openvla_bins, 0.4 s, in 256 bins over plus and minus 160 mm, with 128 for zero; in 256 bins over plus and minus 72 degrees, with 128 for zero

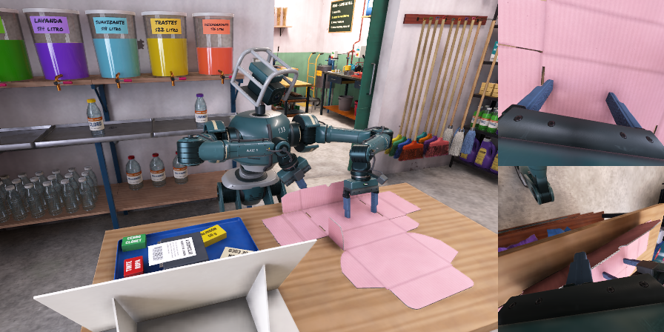R 211 90 1094, 51 75 43, 80 -59 8, 0. L 398 162 1034, 7 98 19, -95 12 -28, 100. Base. Camera 1429, 0 -92 -40

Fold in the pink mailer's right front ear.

82 153 107 128 128 128 0 128 128 128 128 128 128 232 128 128 128
